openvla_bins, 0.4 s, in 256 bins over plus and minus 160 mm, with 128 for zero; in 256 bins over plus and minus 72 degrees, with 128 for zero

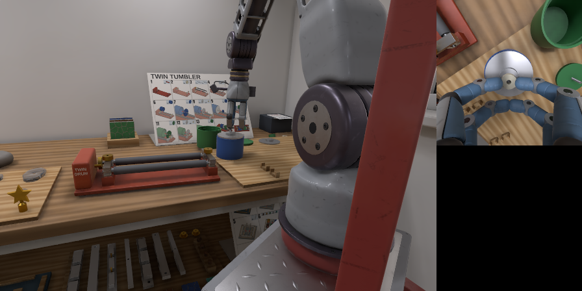R 58 -57 847, -4 96 28, 15 -27 95, 16, tips 19 -16 131, 18 16 131, -18 6 130, -18 -6 131. Base. Camera 290, 3 -96 -28

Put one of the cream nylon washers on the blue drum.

128 136 130 128 128 128 2 128 128 128 128 128 128 128 128 128 128 128 128 128 128 128
